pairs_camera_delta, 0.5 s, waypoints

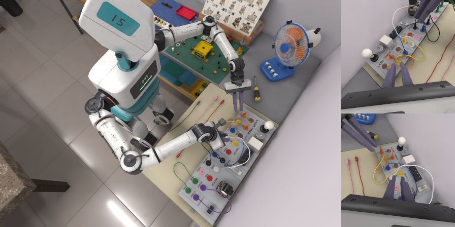R 290 127 951, 64 18 75, 31 82 -47, 18. L 390 -25 1047, 21 86 47, -98 15 14, 18. Base. Camera 1096, -6 -40 -91

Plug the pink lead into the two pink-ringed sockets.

R: position x=-118 y=-27 z=-49 rotation rx=-14.2 ry=-24.3 rz=+1.9 | L: position x=-46 y=-68 z=-19 rotation rx=+27.4 ry=+9.5 rz=+7.6 | base forward=+0 left=+0 turn_left=+0.0
